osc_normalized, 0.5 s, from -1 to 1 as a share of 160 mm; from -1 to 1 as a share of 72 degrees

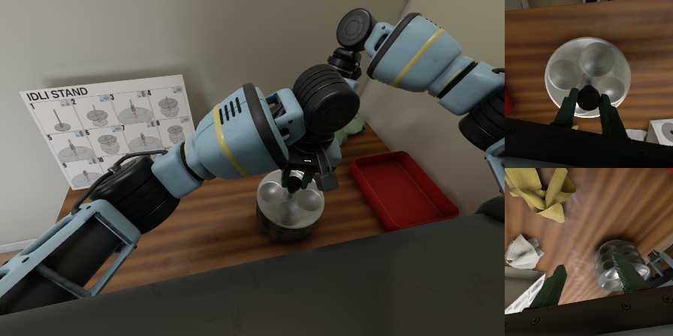R 545 -265 204, -23 33 -92, -81 -59 -1, 70. L 368 -151 193, 1 2 -100, 30 96 2, 32. Base. Camera 156 -14 562, 58 -12 -80, -20 -98 0

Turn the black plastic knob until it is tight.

[0.000, 0.000, 0.000, 0.000, 0.000, 0.000, -0.28, 0.000, 0.000, 0.000, 0.000, 0.000, 0.003, 0.09, 0.000, 0.000, 0.000]
